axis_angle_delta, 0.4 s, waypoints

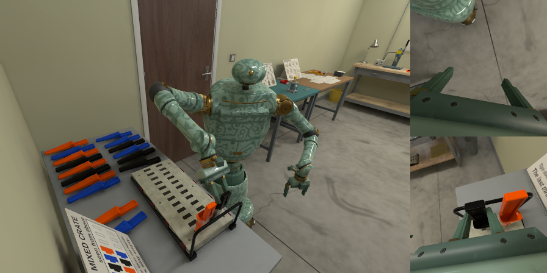R 637 -224 965, 53 31 -79, 50 -86 0, 35. L 339 326 627, 0 0 -100, 0 100 0, 110. Base. Camera 1149 -400 1515, -85 16 -49, 16 99 6

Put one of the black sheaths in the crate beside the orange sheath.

right position: -0.1 -0.1 -0.7; rotation: -0.10 -0.22 0.97 0.5; gripper: 3.0
left position: 0.0 0.0 0.1; rotation: -0.53 -0.26 -0.80 0.1
base: 0.0 0.0 0.0
